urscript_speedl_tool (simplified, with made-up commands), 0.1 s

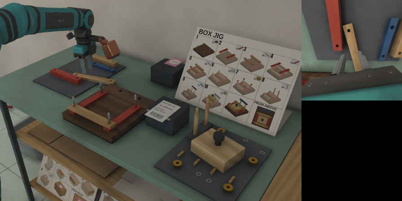R -285 663 1300, 0 100 0, 37 0 93, 37. Base. Camera 730, 0 54 84, 100 1 0

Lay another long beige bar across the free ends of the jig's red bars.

speedl(in_tool([0.015, 0.012, 0.042, 0.00, 0.00, 0.00]), a=5)
rq_move(169)
set_base([0.000, 0.000, 0.00])
